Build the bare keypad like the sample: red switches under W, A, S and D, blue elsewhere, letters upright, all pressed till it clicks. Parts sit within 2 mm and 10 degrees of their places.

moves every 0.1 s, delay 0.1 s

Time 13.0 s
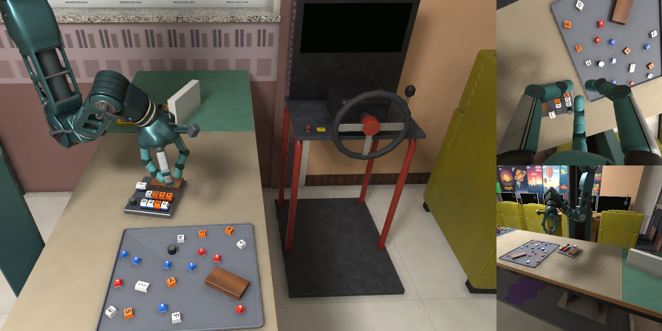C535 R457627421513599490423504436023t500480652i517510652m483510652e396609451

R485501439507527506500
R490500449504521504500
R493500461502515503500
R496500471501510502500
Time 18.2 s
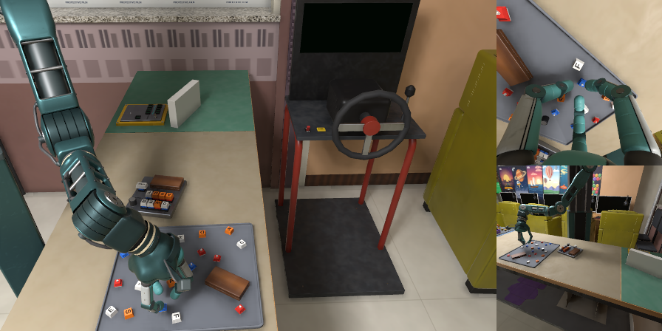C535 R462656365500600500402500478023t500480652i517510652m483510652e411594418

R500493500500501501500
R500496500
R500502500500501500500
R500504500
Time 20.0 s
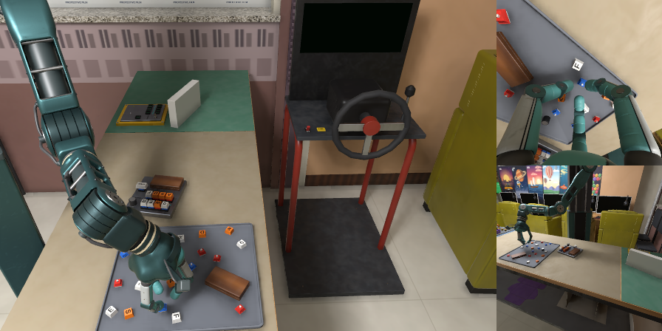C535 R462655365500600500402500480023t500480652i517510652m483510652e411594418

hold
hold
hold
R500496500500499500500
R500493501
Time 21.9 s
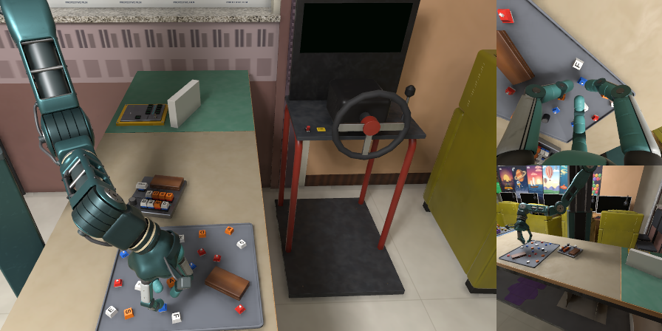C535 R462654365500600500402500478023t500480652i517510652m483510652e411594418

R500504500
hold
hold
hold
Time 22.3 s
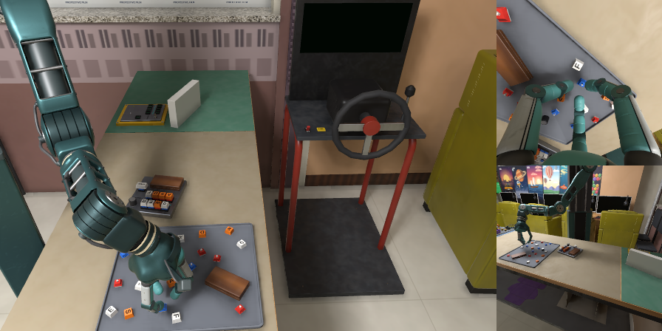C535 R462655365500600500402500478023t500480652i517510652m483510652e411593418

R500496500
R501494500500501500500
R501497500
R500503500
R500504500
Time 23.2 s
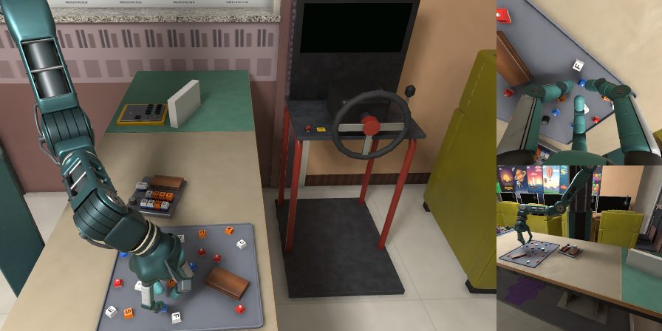C535 R462655365500600500402500479023t500480652i517510652m483510652e411593418

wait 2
R499496500
R499493500500501500500
R499497501
R499503501
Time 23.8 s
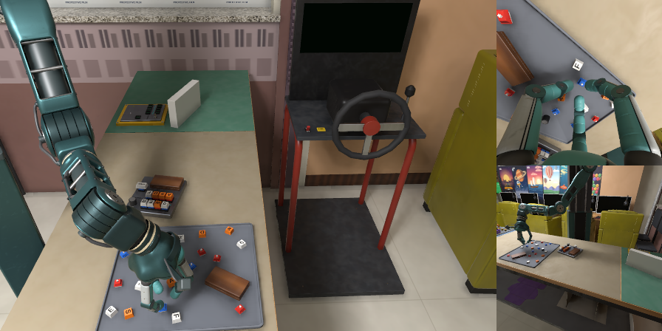C535 R462654365500600500402500479023t500480652i517510652m483510652e411594418

hold
R500503500
hold
hold
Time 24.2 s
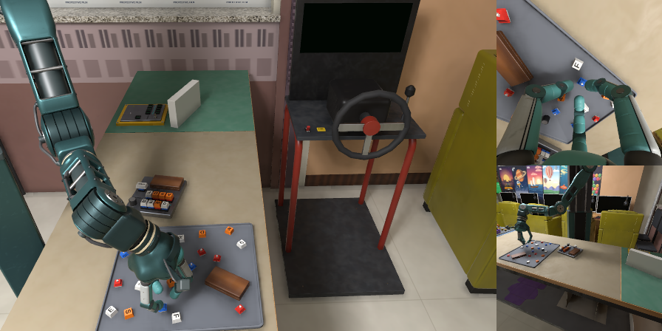C535 R462655365500600500402500479023t500480652i517510652m483510652e411594418

R500500500
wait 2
R500496500500499500500
R500494500500498500500
R500497500
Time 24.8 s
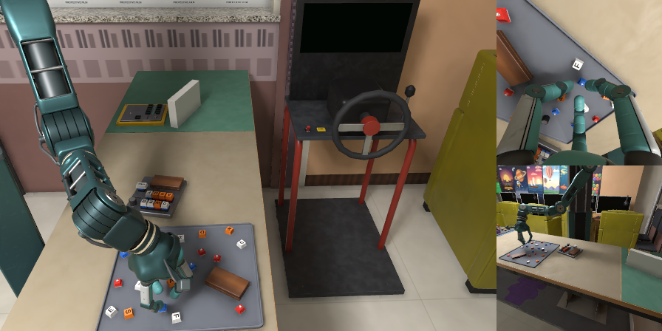C535 R462654365500600500402500479023t500480652i517510652m483510652e411594418

R500502500
R500504500
R500503500
R500502500
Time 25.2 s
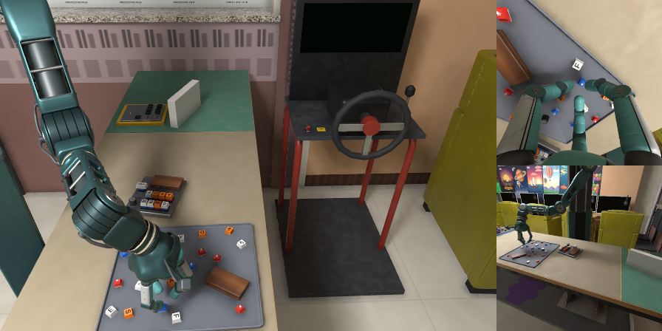C535 R462655365500600500402500478023t500480652i517510652m483510652e411593418

R500501500
hold
hold
R500496501
R500494501
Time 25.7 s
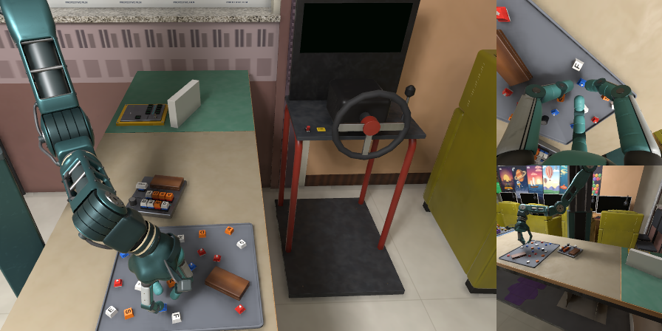C535 R462655365500600500403500478023t500480652i517510652m483510652e411593418

R500497500
R500503500
R500504500
R500503500
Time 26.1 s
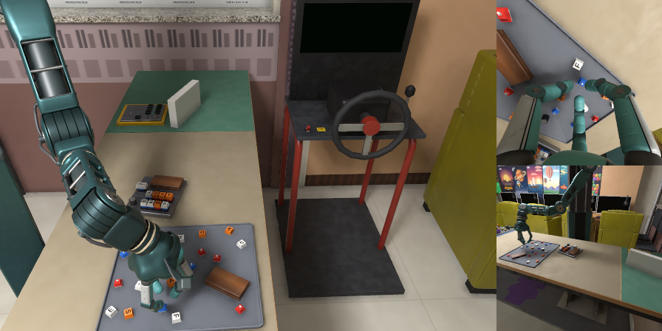C535 R462655365500600500402500478023t500480652i517510652m483510652e411593418

R500502500
hold
hold
hold
R500496500
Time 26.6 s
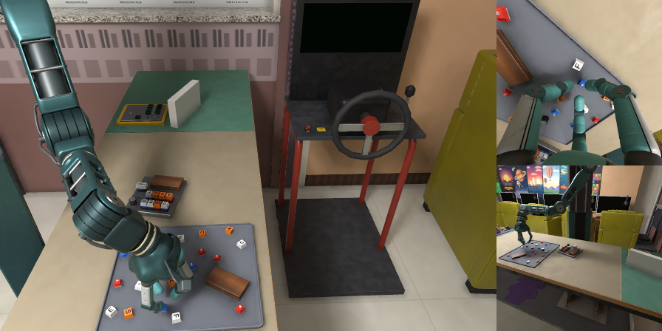C535 R462655365500600500403500478023t500480652i517510652m483510652e411593418

R500493500
R500496500
R500502500
R500505500
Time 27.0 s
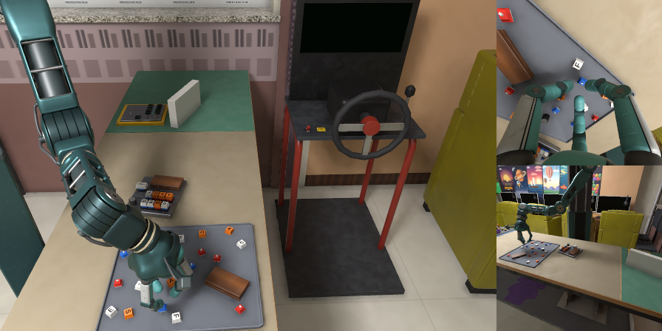C535 R462654365500600500403500478023t500480652i517510652m483510652e411593418

hold
R500502500
hold
hold
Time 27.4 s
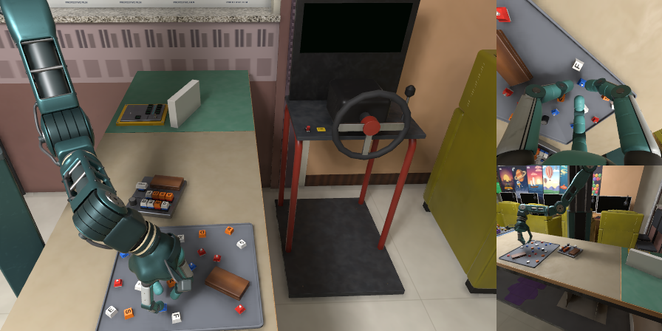C535 R462655365500600500403500478023t500480652i517510652m483510652e411593418

hold
R500508501
R500516501500501500500
R499518501
R500513500
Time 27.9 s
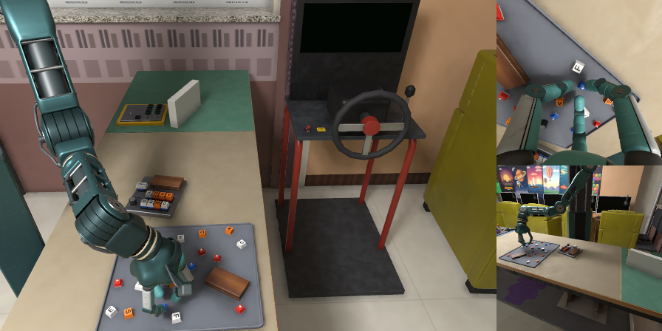C535 R462660365500600500402500479023t500480652i517510652m483510652e411593418

R500509500
R500507500
R500505500
hold
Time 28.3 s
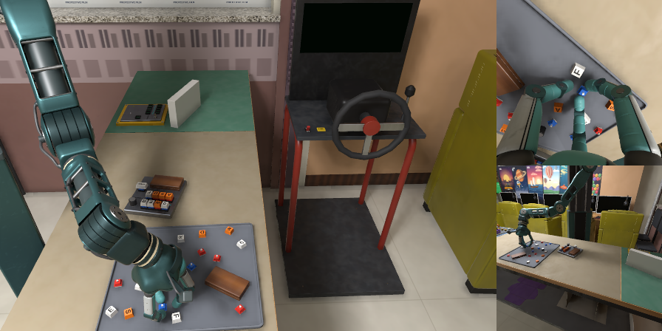C535 R462663365500600500402500479023t500480652i517510652m483510652e412593417

R500501500
hold
hold
R500500500
R500498500
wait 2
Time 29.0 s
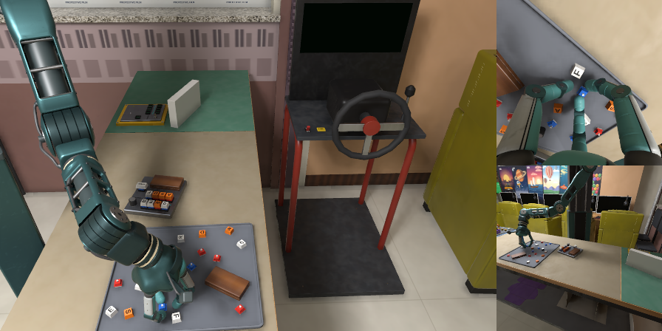C535 R462663365500600500402500479023t500481652i517510652m483510652e412593417

hold
Rt500505500i496498500m504498500
hold
Rt500505500i496498500m504498500
Rt500505500i496497500m504497500
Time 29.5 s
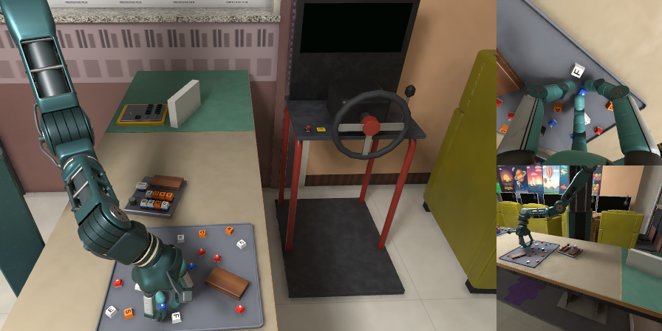C535 R462663365500600500402500479017t500484652i515509652m485509653e412593417

Rt500505500i496497500m502499500
Rt500505500i500500499m500500499
Rt500505500i501500499m500500499
Rt500505500
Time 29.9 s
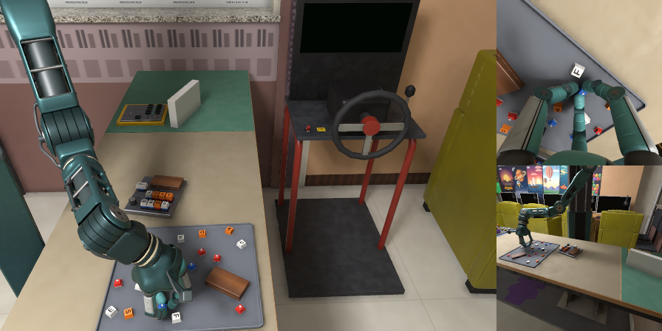C535 R462663365500600500402500479010t500490652i513507653m486508653e412593417

Rt500503500i499500500
Rt500502498i495497498m505497498
hold
Rt500501499i495497498m505497498
hold
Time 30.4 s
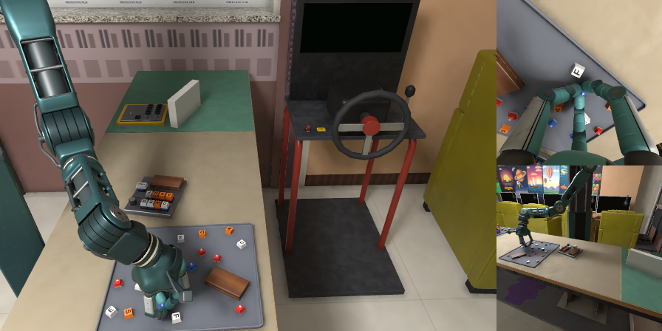C535 R462663365500600500402500479006t500495651i512507652m487507652e412593417

hold
R500498500
R500495500
R499492500i496497498
R500488502t500501499m504497498
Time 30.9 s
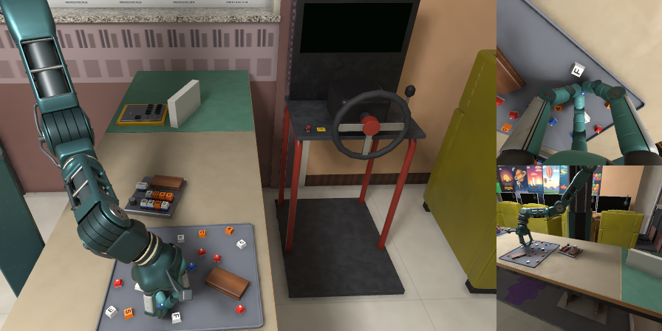C535 R462662365500600500402500479005t500495651i512507652m488507652e412593417

R502482508500498500500
R506477518500495500500
R510477534500490500500i495497498m505497498
R513481549501486500500t500501500
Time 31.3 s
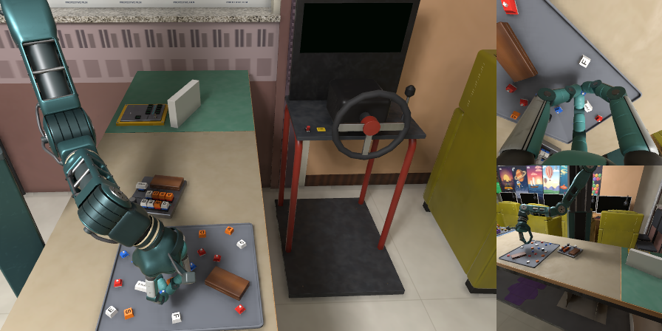C535 R463654370500600499403500474005t500495651i512507652m488507652e411595420

R512488561501483500500
R508493567500482500500
R502498569500480500500
R497500569500479499500
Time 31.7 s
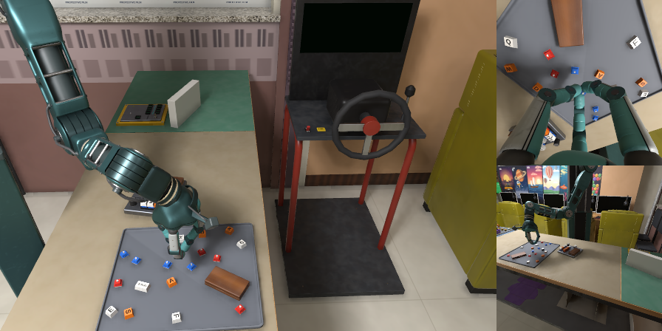C535 R468649395501600499412500452005t500495651i511507652m488507652e409602433

R491500568499477499500
R487500568499476498500i494497497
R482500567499475498500
R479500566498474497500
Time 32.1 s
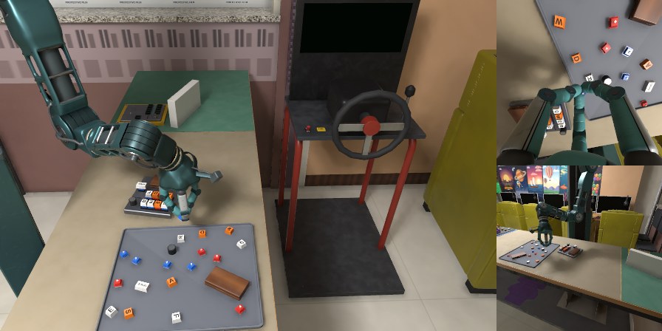C535 R465649422503600497432500426005t500495651i511507652m488507652e402608448

R476500565498472497500
R474500565498469497500
R473500564498466496500
R473500564498464496500m506497497
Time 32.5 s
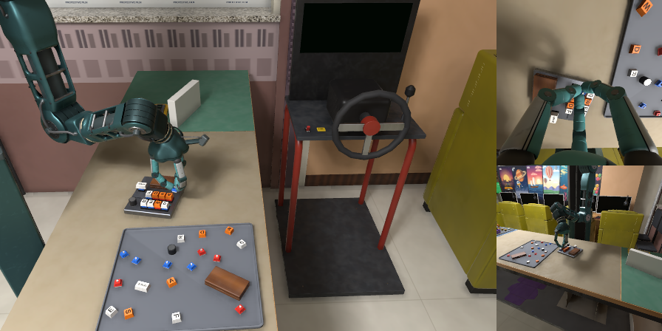C535 R455649449509599495467498406005t500495651i511507652m488507652e388610460

R474500563498463496500
R475500562498461496500
R476500561499461496500
R476500561500461497500
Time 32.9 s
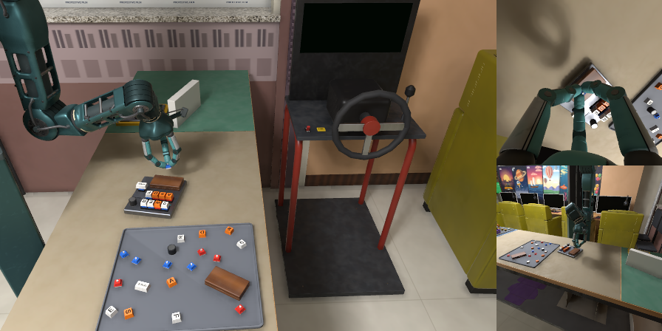C535 R445648474517599497519494402005t500495651i511507652m488507652e376610463

R475501561501461498500
R474501562501461498500
R473500563501463498500
R472500564501465499500
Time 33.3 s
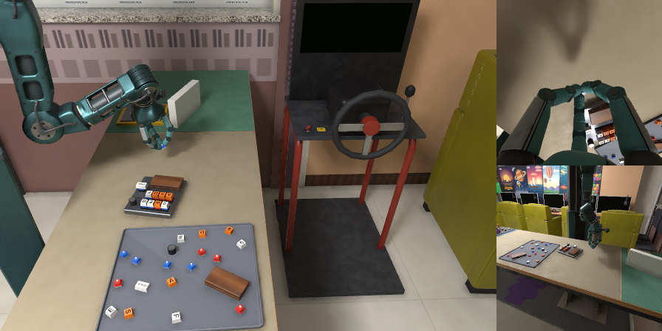C535 R435648499520598507566491426005t500495651i511507652m488507652e376610459

R472500564502467500500
R472501564502469500500
R473500565501473501500
R474500566500476501500
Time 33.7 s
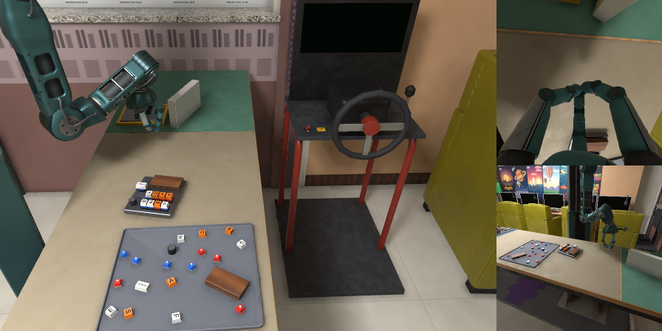C535 R424649525517597515592490462005t500495651i511507652m488507652e386610462

R476500566499478502500
R479501566496481504500
R485502563492485506500
R491502558489488507500
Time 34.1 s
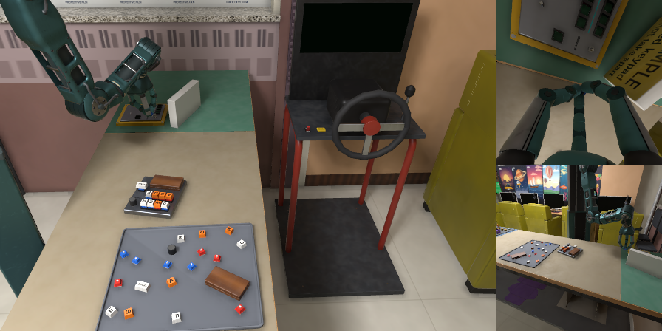C535 R415649551509599514599492490005t500495651i511507652m488507652e396607481

R498503549490492506500
R504504541493495504500
R507506531496498502500
R507508523498499501500
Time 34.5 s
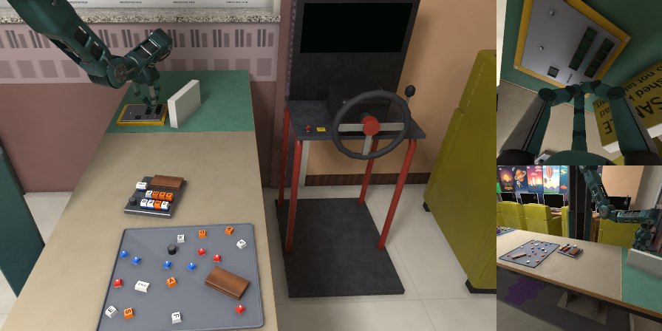C535 R414651570501600501600499501005t500495651i511507652m488507652e405595507

R505509513
R502509506
R501507501
R500504500
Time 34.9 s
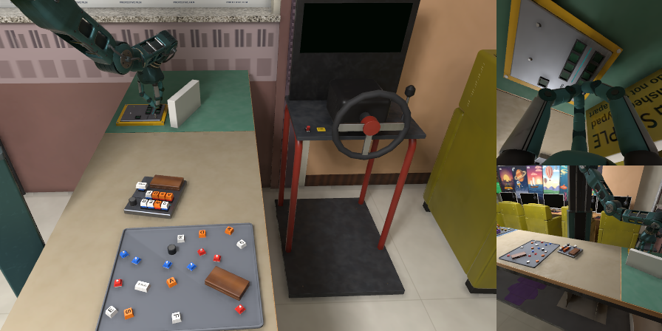C535 R416655575500600500600500502005t500495651i511507652m488507652e408588515

hold
R500501500
hold
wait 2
R500505499500499500500
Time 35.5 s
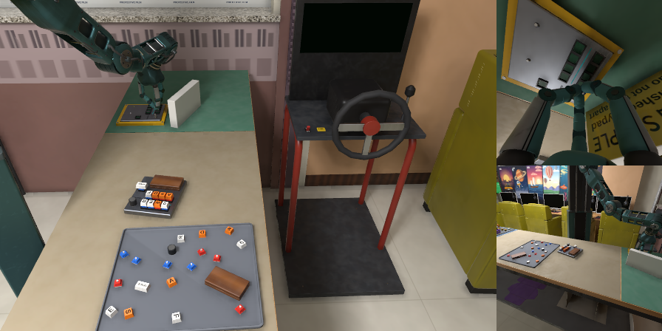C535 R416655575500600500600500502005t500495651i511507652m488507652e408588515

R499510498500498500500
R499509498500498500500
R499506500
R500504501
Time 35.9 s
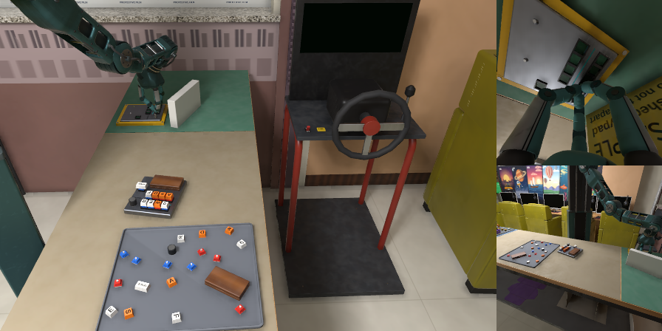C535 R415658574500600500600500504005t500495651i511507652m488507652e408588515

R500503500
R500502500
hold
hold
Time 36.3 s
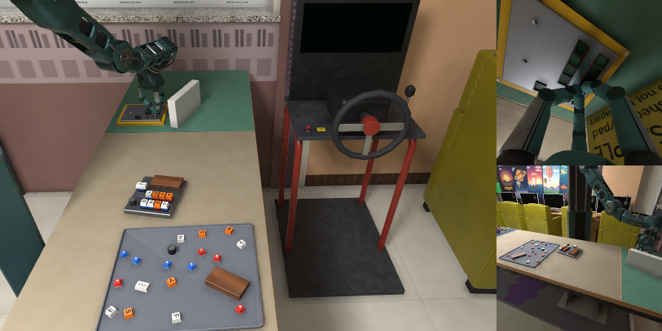C535 R415659574500600500600500504004t500495651i511506652m488507652e408587516

Ri496498498m504498498
Rt500501500i499499499m501499499
Rt500499500i501500500m499500500
Rt500498500i501501500m499501500
Rt500497500i502501500m498501500
Rt500497500i503502500m498501500
Rt500493500i505503500m495503500
Rt500492501i506504501m494503501
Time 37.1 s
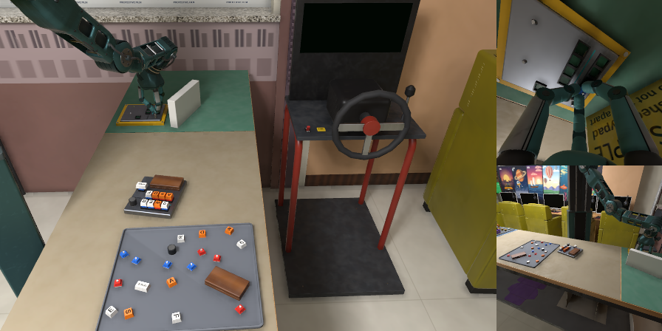C535 R415659574500600500600500504008t500493651i512507652m487508652e408587516

Rt500493501i506504501m494504501
Rt500495501i506503502m497502501
R501499500i500500501m501499501
R501495500m504498500
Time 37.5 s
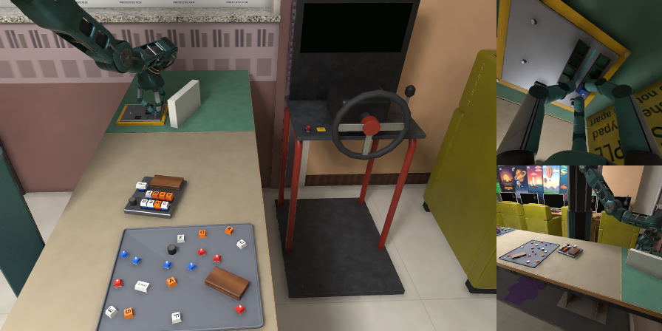C535 R415660574500600500600500504022t500484652i517510652m481511652e408587516

R501491500i498499500
R500490500t500508497i490494495m510494495
R500491500t500515492i481489489m518490489
Rt500498501i500500501m499500501
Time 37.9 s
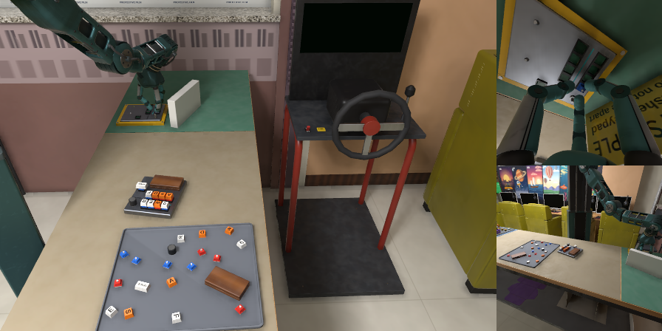C535 R416657574500600500600500504017t500484652i515509652m486508652e408588515

R499498500
Rt500492504
R500500500
R501500500t500503500i498499500m502499500
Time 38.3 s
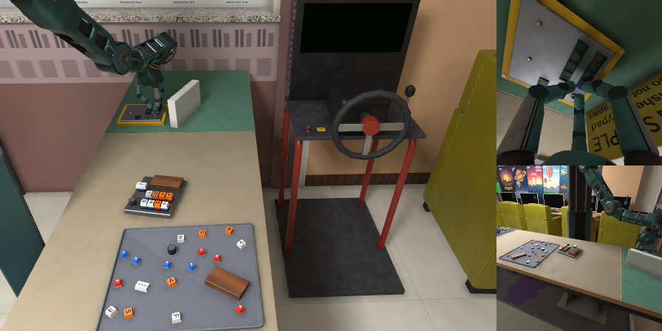C535 R415655574500600500600500504016t500483652i514508652m486508652e408588515

R504500500t500505500i496498500m504498500
R507500500t500505500
R506501500t500505500i496498500m504498500
Rt500505500i496498500m504498500
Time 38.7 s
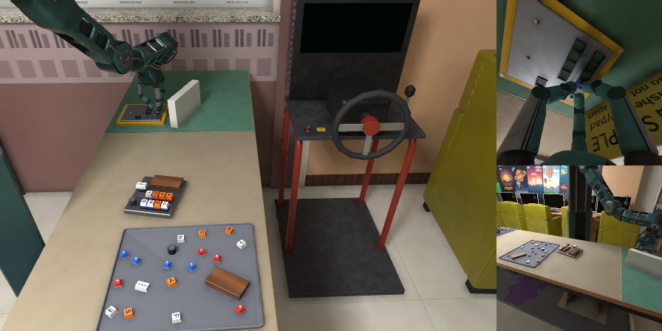C535 R417656574500600500600500504010t500487653i512507652m488507652e408587515

R500501500t500505500i496498500m504498500
R499502500t500505500i496497500m504497500
R499505500t500504500i495497500m505497500
R500507500t500504498i496497498m504497498
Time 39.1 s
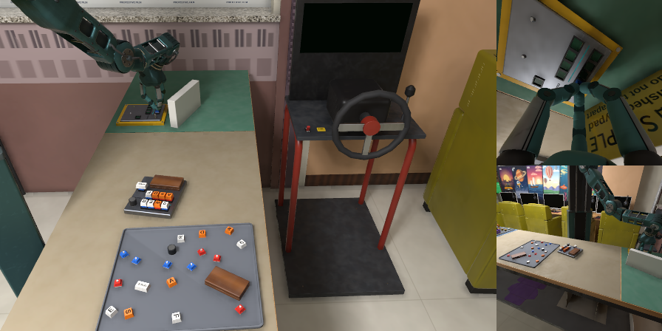C535 R417656574500600500600500504001t500492653i508505653m492505653e409587515

R500508500t500506497i494496496m506496496
R500508500t500508496i491495494m510494494
R500508500
R500508500m510494495
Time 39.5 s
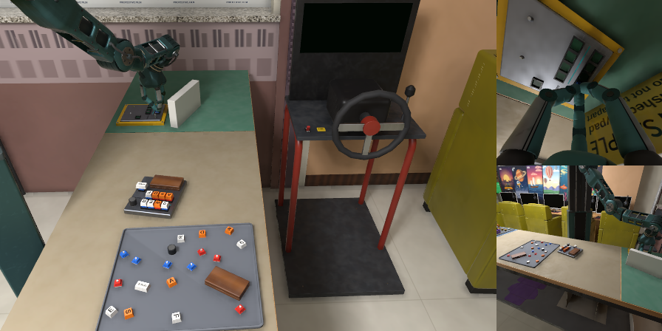C535 R417658574500600501600500504000t500495652i508504653m492505653e409586516

R500508500
R500507500
R500501500
R500494500
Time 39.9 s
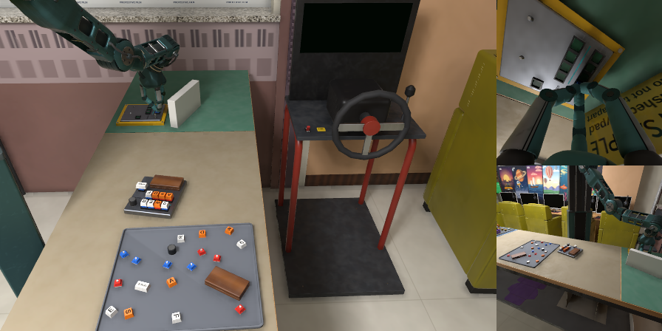C535 R417658574501600501600499504000t500495652i508504653m492505653e409586516

R500490500
R500490500i491495495
R500493499t500507497i490494495m510494494
Rt500508496i488493494m511493493
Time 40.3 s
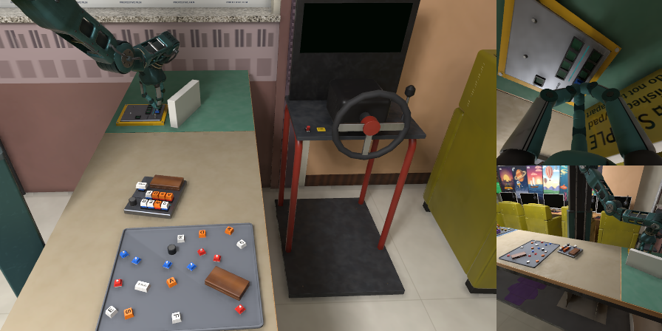C535 R417655575500600500600500504000t500495653i507504653m493504653e409587515

Rt500509495i487493492m513493492
Rt500510495i486492492
Rt500511494i486492491m514492491
Rt500509495i488493492m512493492
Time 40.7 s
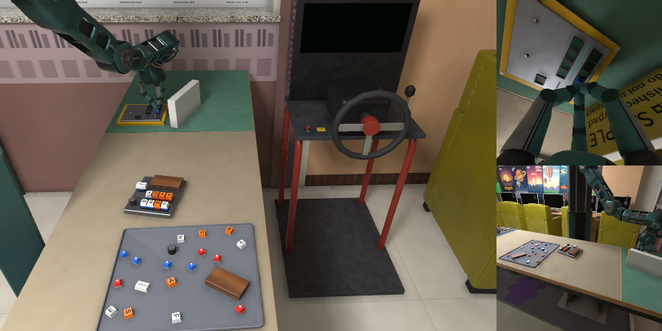C535 R417654574500600500600500504000t500495653i507504653m493504653e409587515

Rt500504498i495497497m506497497
hold
R498497495t500502498i496498497m504498497
R493491485502501499500t500495499i502501498m498501498
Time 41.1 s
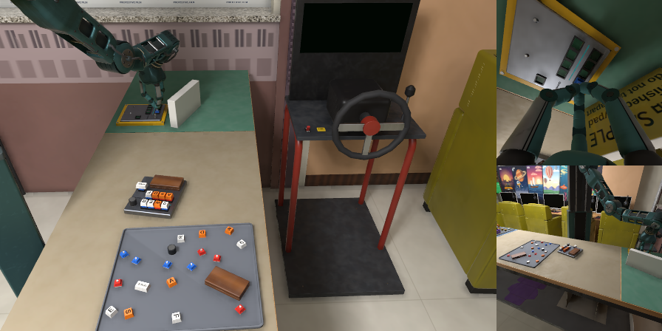C535 R417654574500600500600500504000t500494653i508504654m492504654e409587515

R491488473505502498500t500488499i509505499m491505499
R493490463509504496500t500486500i510506500m490506500
R496492458511506495500
R501495449511509496500
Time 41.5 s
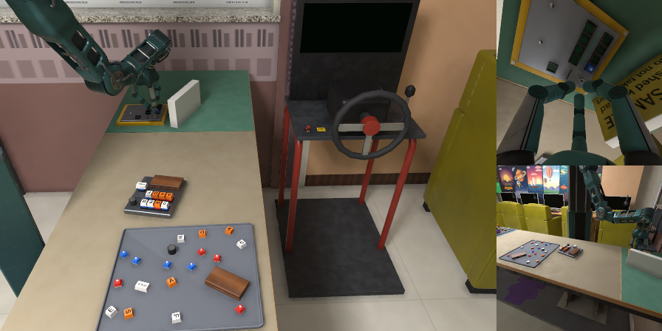C535 R415650563505599509600495500019t500482652i515509652m485509653e403598502

R507498440508513497500t500499500
R512500434505517498500
R516500434502520498500t500501500i499500499m501500499
R519501435501522499500
